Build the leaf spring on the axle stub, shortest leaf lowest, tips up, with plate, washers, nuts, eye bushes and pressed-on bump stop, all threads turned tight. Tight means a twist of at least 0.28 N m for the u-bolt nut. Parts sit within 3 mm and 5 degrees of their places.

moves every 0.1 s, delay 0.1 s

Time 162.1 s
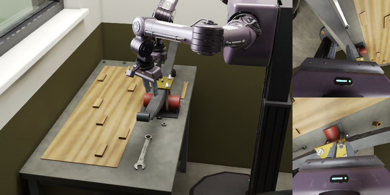C528 R513709683500600500533500594028e547597734 L507689600517597517429500570032e551609540

R501499501500442501500e499501500
R501499501500443501500e499500499
R502500501500443500500e499501498
R502500501500442500500e499504500
R502499501500442500500e499501498
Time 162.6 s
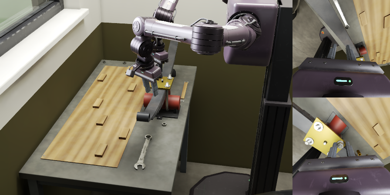C528 R512709682500600500432500573028e548595733 L507689600517597517429500570032e550609540

R501499501500442500500e499501498
R501499501500443500500e499500497
R501500501500443500500e499500497
R501499500500442500500e498503499
R501499500500442500500
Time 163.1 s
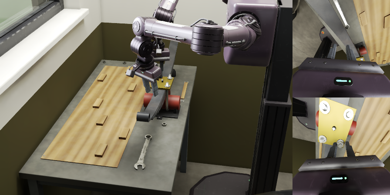C528 R512709683500600500404500473028e548594733 L507689600517597517429500570032e551609540

R501499501500446500484
R502499501500467501500
R502500501500489500500
R501500501500498500500
hold
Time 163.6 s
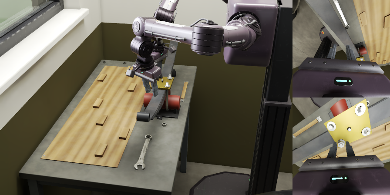C528 R513709682500600500447500415028e549592731 L507689600517597517429500570032e551609540

hold
hold
hold
hold
hold
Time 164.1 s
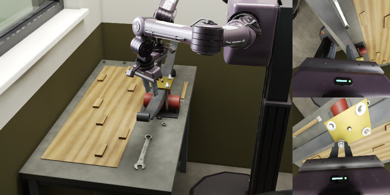C528 R512709683500600500447500415018e548592730 L507689600517597517429500570032e551609540

R502499500500504500500
R502499500500524500500
R502499500500546500500
R501499500500556500500
R501499499500558500500
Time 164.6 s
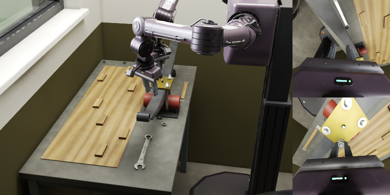C528 R513709683500600500415500448018e548595733 L507689600517597517429500570032e551609540

R500499499499558501500
R499499499499559501500
R499499499499559501500
R498499499499558501500
R497499499499558501500
